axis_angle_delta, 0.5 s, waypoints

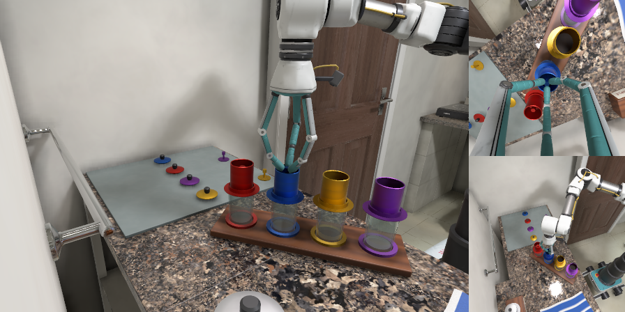R 623 -206 1077, 0 -1 -100, 87 50 -1, 10, tips 0 -11 199, 10 6 200, -10 6 200. Base. Camera 1043 194 1310, -55 -76 -35, -81 58 1

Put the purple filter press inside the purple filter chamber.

position: -0.1 -0.1 0.9; gripper: 1.2; thumb: 0.0 -0.1 0.0; index: 0.2 0.1 -0.1; middle: -0.1 0.1 -0.1
base: 0.0 0.0 0.0
